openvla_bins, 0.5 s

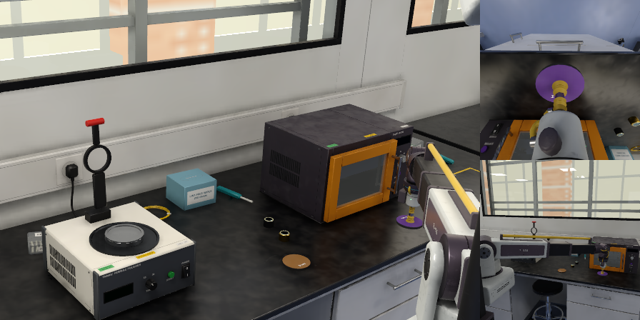R 490 176 2008, -5 93 37, -59 27 -76, 0. Camera 954, 6 -93 -37

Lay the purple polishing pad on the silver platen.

117 107 115 128 128 128 0
